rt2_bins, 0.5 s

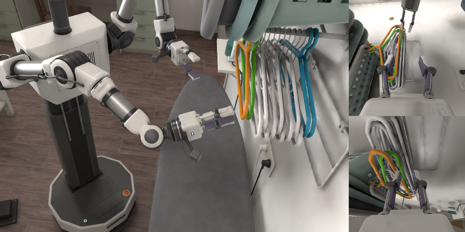R 797 123 1464, 49 84 25, 0 29 -96, 30. L 562 228 1449, 97 -24 5, 7 7 -100, 60. Camera 1129 -423 2043, -51 51 -69, 66 74 6

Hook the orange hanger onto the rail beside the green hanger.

0 114 64 116 128 128 127 95 128 128 128 128 128 128 96
